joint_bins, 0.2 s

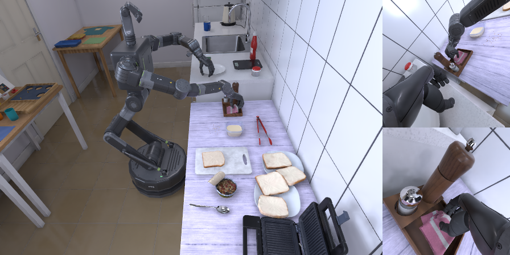R joints 66 -4 -68 32 51 -44 10, 655 37 33, 0 0 -100, 89 46 0, 21, tips 15 29 124, 21 64 125, 4 65 125, -13 65 122, -28 66 109. L joints 72 62 -72 124 60 -65 39, 441 201 203, 0 0 -100, -91 41 0, 40, tips 15 -19 124, 21 -74 125, 4 -74 125, -12 -75 121, -28 -76 109. Torso joints 307. Base. Camera 554 -1349 953, -13 77 -62, 99 11 -7

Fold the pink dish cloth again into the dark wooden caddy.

134 136 108 141 140 126 141 54 128 128 128 128 128 128 128 128 128 128 128 128 128 128 128 127 128 128 128 127 128 128 108 128 128 128 128 128 128 128 128 128 128 128 128 128 128 128 129 128 128 128
